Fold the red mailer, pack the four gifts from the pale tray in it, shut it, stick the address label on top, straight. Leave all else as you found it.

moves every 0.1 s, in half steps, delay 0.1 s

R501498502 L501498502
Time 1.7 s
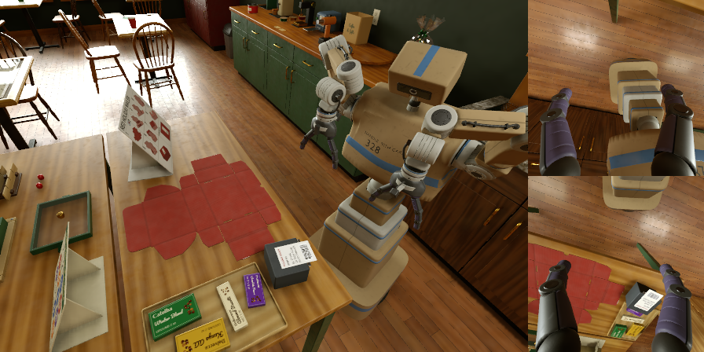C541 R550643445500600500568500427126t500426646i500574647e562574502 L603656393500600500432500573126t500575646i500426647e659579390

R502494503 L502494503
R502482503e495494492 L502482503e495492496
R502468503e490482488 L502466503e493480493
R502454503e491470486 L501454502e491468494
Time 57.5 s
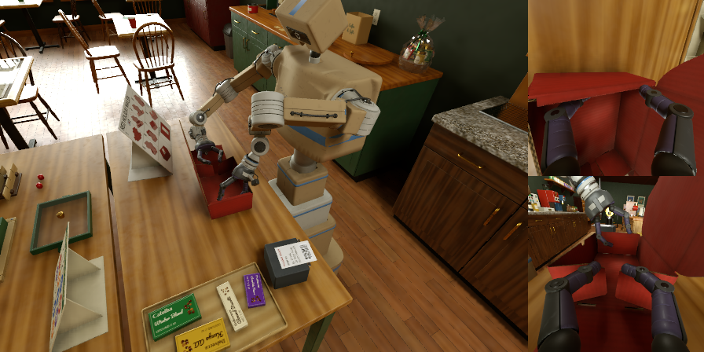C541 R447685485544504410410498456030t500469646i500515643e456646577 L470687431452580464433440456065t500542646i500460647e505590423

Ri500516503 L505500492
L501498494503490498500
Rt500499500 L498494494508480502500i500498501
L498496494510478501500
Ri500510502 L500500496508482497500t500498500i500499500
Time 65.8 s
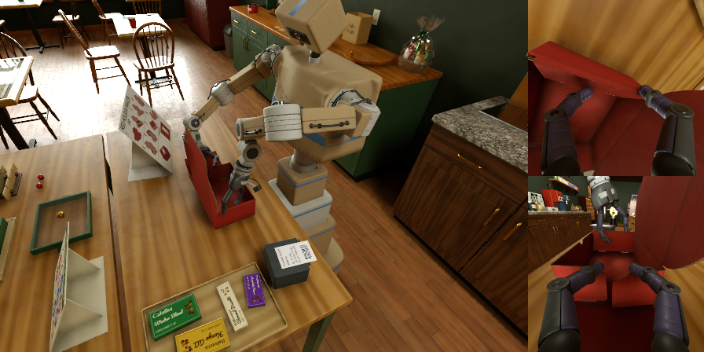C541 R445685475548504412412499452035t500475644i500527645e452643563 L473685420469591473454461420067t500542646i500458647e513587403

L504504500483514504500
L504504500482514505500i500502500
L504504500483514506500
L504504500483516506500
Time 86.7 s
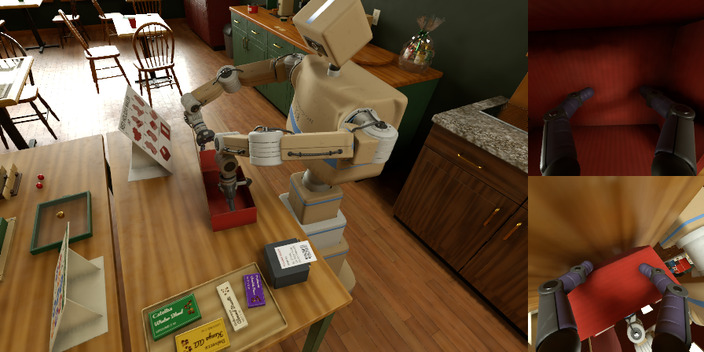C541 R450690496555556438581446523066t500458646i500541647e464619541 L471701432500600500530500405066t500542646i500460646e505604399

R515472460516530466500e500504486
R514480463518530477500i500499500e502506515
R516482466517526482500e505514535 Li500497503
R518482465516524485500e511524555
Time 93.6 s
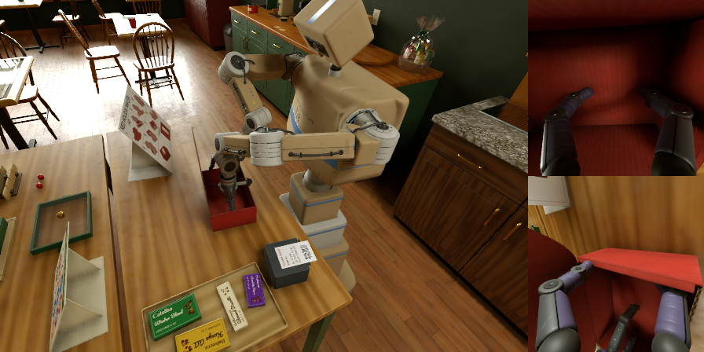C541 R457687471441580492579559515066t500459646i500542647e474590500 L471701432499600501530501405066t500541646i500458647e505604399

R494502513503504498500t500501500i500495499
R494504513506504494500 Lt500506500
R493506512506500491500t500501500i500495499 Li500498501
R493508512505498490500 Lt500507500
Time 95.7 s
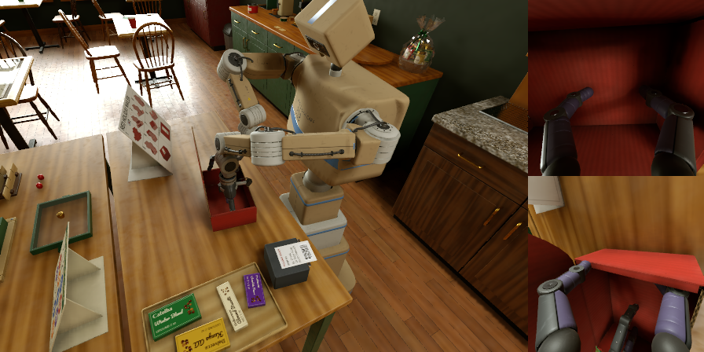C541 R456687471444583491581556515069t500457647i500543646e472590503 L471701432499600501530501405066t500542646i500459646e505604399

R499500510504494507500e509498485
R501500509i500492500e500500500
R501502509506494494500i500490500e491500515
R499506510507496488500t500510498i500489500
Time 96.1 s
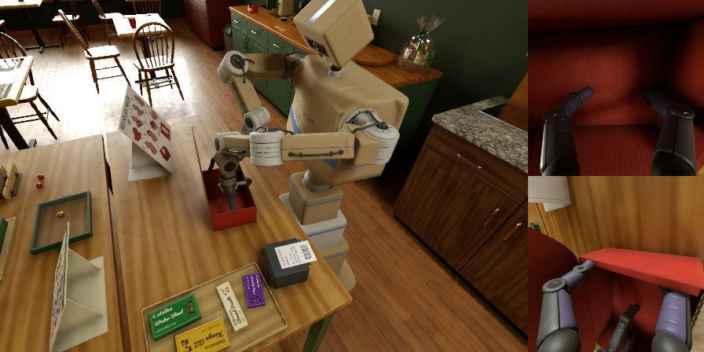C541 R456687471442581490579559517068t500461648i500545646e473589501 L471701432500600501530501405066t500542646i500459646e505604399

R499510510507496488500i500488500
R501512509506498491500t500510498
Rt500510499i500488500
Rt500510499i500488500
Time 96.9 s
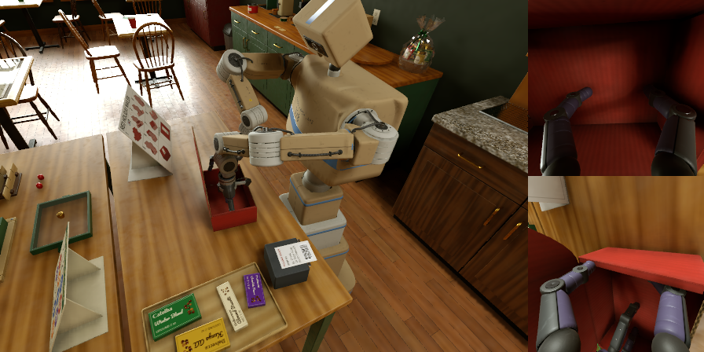C541 R456687471444582490581557516058t500462646i500536647e472589503 L470701432499600501530501405074t500548647i500457647e505604399

Rt500506499i500495499 Lt500493499
Ri500496499 L504500502t500493499
Rt500505500i500497500 Lt500495499i500502500
R505504504502498496500i500498500 L506502501t500499500
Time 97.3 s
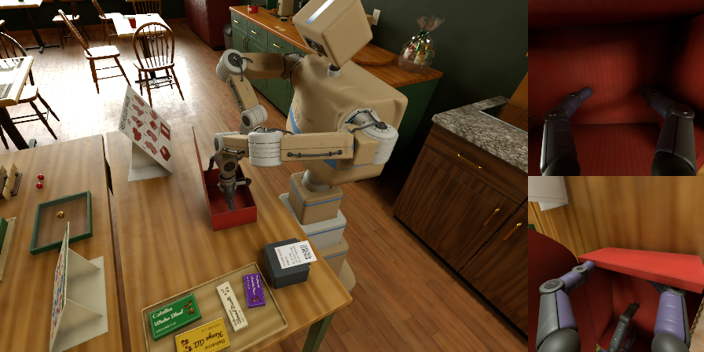C541 R456687471444582490581557516058t500461646i500536646e472589503 L470701432499600501530501405067t500541646i500458647e505604399

R504514510505496490500t500504500i500499500 L507510500i500502500
R502524515509494480500i500501500 L510518501496500498500
R501528516509496480500t500505500 L510520501t500501501
R501528516508498483500i500504500 Lt500502501i500503501
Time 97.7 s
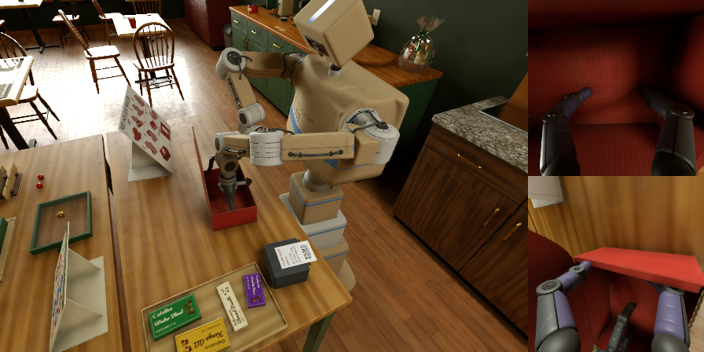C541 R457687471449585490583552520061t500456645i500533647e470589506 L470701432499600500531500405066t500540645i500457646e505604400

R498528515t500509501i500507500 Lt500503501i500504501
R498528515508500486500i500509500 Li500505501
Rt500511502i500510500
Ri500511499 Lt500504501
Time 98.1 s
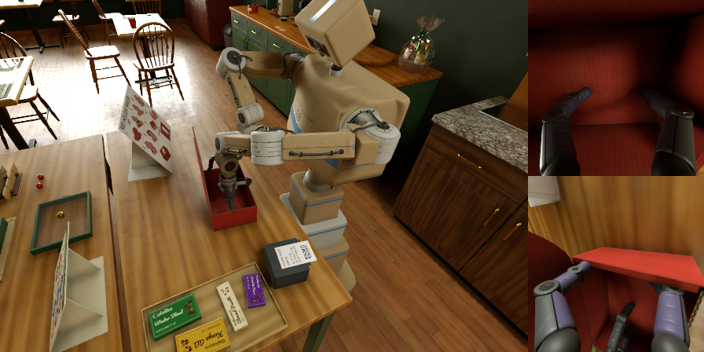C541 R457688471449585490583552520062t500456645i500534647e470589507 L470701432499600500531500405066t500540646i500457646e505604400

Rt500512502i500513499 L509520499i500506502
Ri500514499 Lt500504501
Rt500513502i500514500 L509520499t500505501i500506502
Rt500513502i500514500 Li500506502
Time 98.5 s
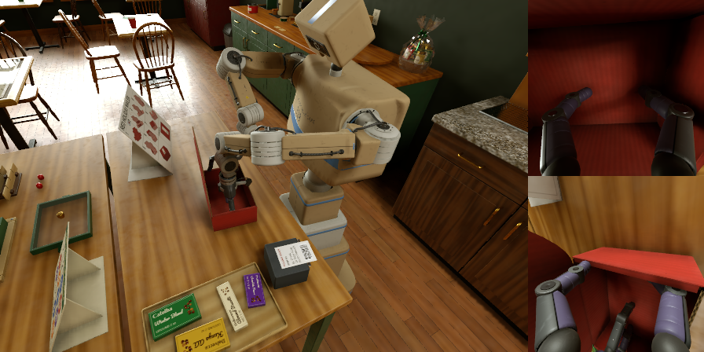C541 R457688471449585490583552520065t500456645i500537646e470589507 L470701432499600500531500405066t500540646i500457646e505604400

Rt500514502i500514500 Li500507502
hold
Rt500514501i500512500
Rt500515501i500512500 Lt500505501
R499528513506508484500 L508522502498500497500
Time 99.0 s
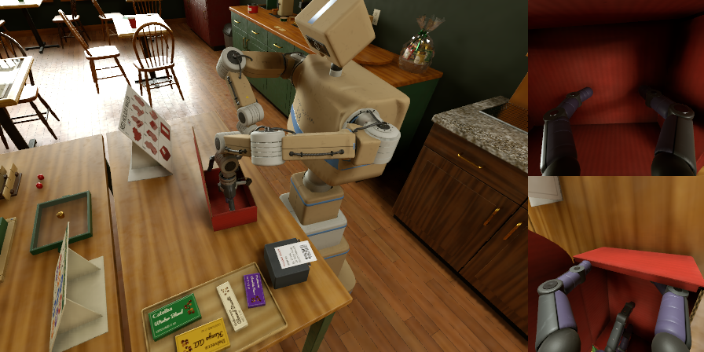C541 R457687471449585490583552520068t500457646i500541646e470589507 L470701432499600500531501405066t500541646i500458646e505604400

R500528507506514484500 L509522506498498497500
R502522503505514490500 Li500506501
R501514502503508493500t500516500i500499500 Lt500503501
R503498501497504492500t500517500i500492500
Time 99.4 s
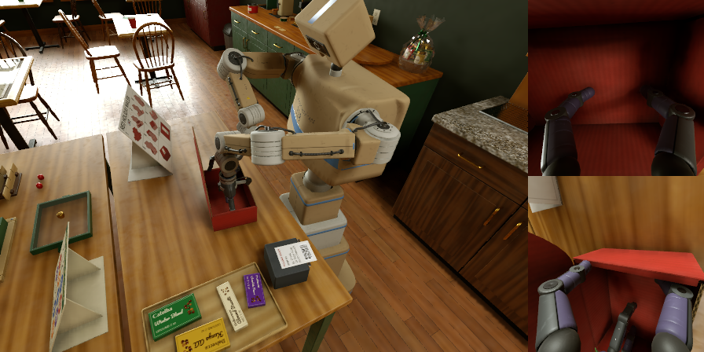C541 R457687471447585494584553516078t500457647i500551646e472589503 L470701433499600500531501405066t500544646i500461646e504604401

R503480501491502486500i500490500 L511520498t500500501i500503502
R505464497489506479500t500513499 L511514498i500502502
R505448492488512474500t500508498 L511506498t500499501i500501502
R504438488491514475500t500494499 L511496498t500498501i500500502
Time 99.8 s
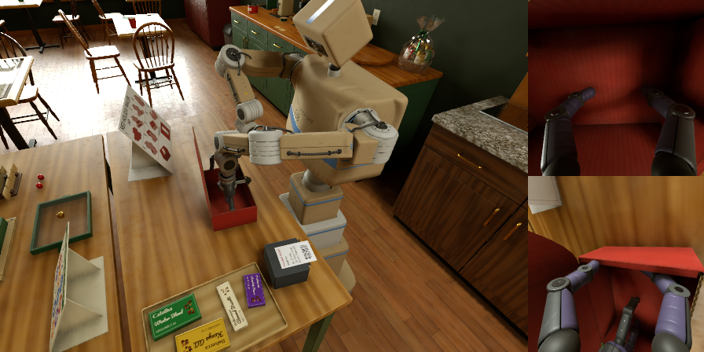C541 R457682470454588491588546510054t500472647i500542646e469583512 L470701434499600500531500405066t500545647i500462646e504604400

R506438487493514478500t500488499e499456539 L511488498t500497500i500499502
R506458491496508486500t500488500 L509486499i500499501
R505480497 Lt500498499i500498499
Rt500496500
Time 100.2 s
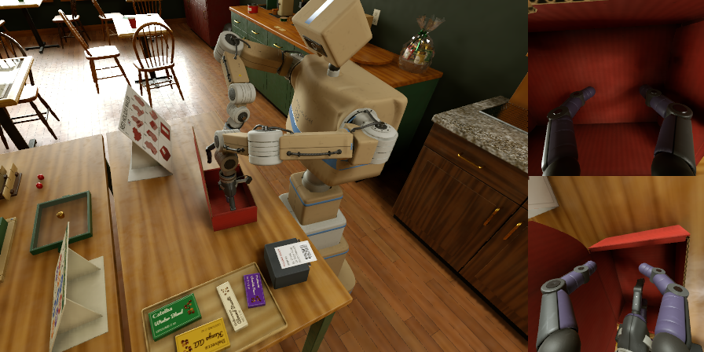C541 R458673468465593489593536502064t500461646i500541646e469577517 L471699433500600500531500405064t500542647i500461648e505603400

hold
Rt500499500 Li500499499
hold
R501500502
Li500499500
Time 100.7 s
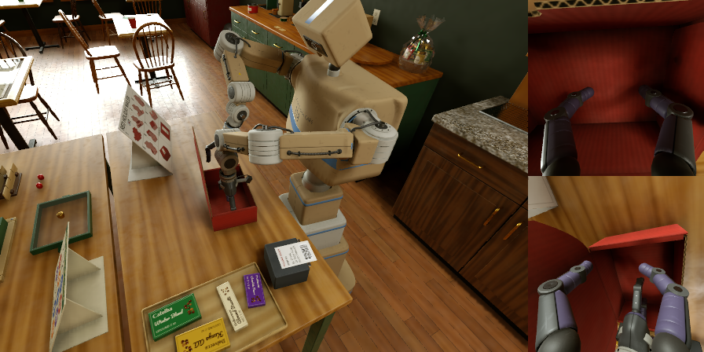C541 R457673468465593490594535502067t500458646i500541646e469577517 L471699433500600500531500405065t500541646i500460647e504603400

R501500502
hold
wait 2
R503486501 L502498499t500507500i500493500
R504474507499500498500 L501492497501498502500
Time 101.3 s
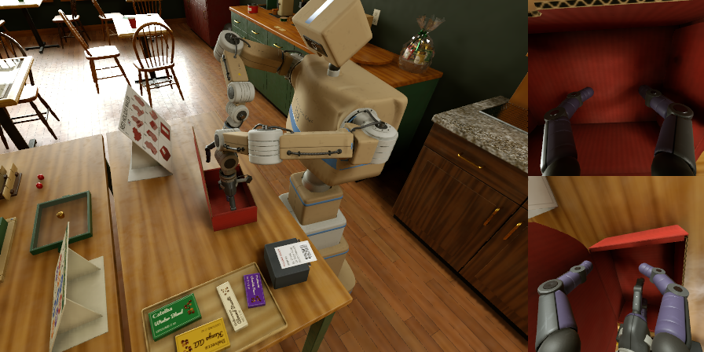C541 R457673468465593490594535502067t500458646i500541646e469577517 L471699433500600500531500405066t500541646i500459647e504603400

R512468542496496493500 L502452499
R519468583490488485500 L505406497
R518472610484480475500 L513382494e509418477
R513478617480474468500 L523384488e518406472
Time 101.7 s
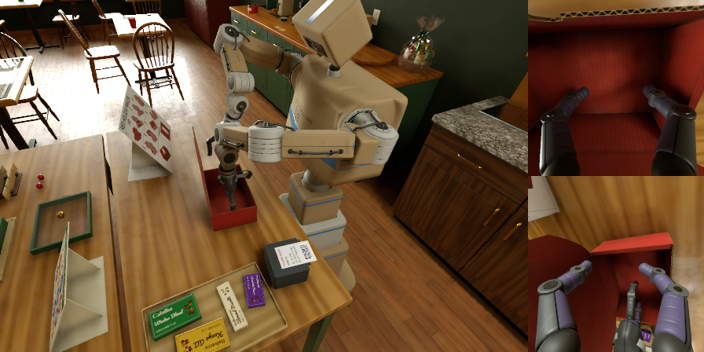C541 R460667479472595483596529505067t500458646i500541646e467574541 L471687433499600500532501405079t500548646i500453647e505592396

R509480618477470465500 L532400461501494497500e525418453
R508480613475468464500 L538420429501488497500e533434432
R507482597477472467500 L537456401501482497500e537456420
R507484581483478473500 L532484383501478497500e540478410
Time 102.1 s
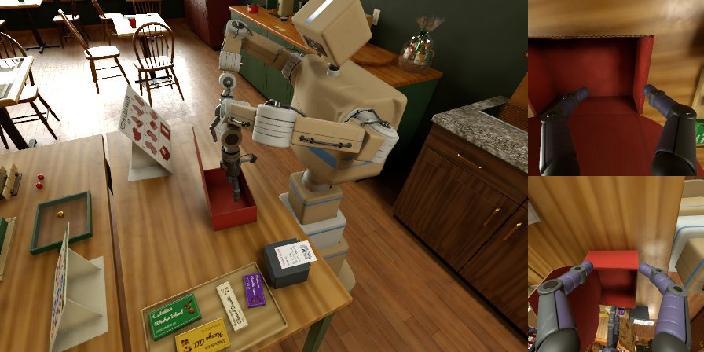C541 R462663502500594465597508522067t500458646i500541646e477583580 L477668423499600500537501407079t500548646i500452647e512578382

R504490547489486483500 L529500377501476497500e541496412
R504496517 L528502380499478498500
L527500383499478498500
L529500385500478500500
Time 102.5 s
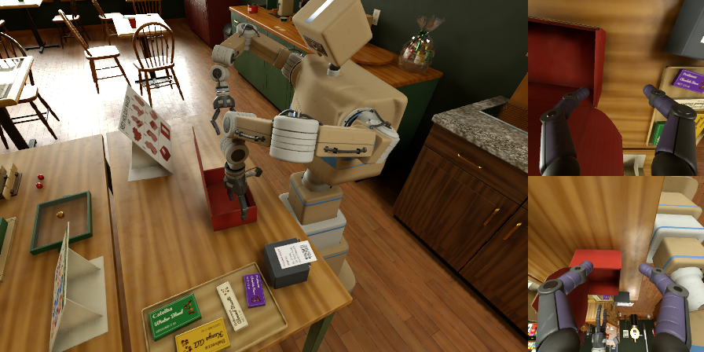C541 R463661510513590459595500530067t500458646i500541646e481585586 L483668399499600500552501414079t500548646i500452647e522577363

L529500382500476500500
L529502382499476498500e554504444
L527502383497478499500
L526500381498478501500
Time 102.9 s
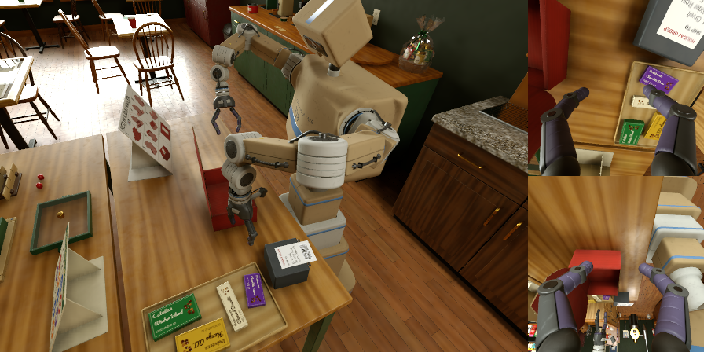C541 R463661511513590459595500530067t500458646i500541646e481585586 L488669374500600501565501424079t500548646i500452647e535579350

L526500381500476500500
L527500383499476498500
L528500380497476499500
L527500383498478501500
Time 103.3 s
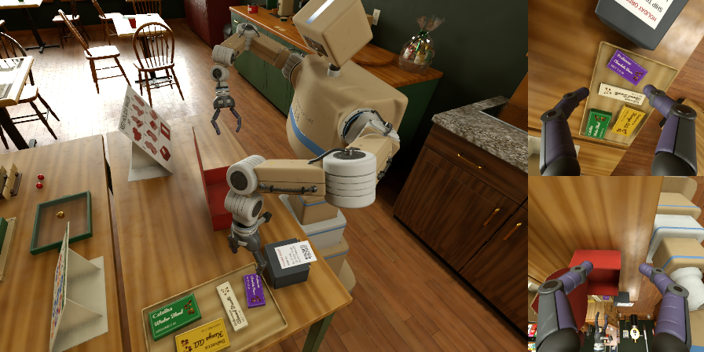C541 R463661510513590459595500530067t500458646i500541646e481585586 L493669350500600501577501436079t500548646i500452647e545581343

L529500385498478501500
L527500386497478499500
L526500381497476499500
L523500388497478499500
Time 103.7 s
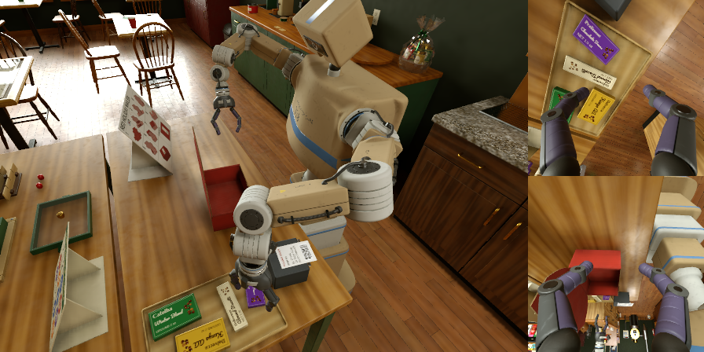C541 R463661510513590459595500530067t500458646i500541646e481585586 L499670325500600501586501449079t500548646i500452647e548585340

R501498502 L522500401497480499500
L518500420497484499500
L510498453496490500500
L502496485
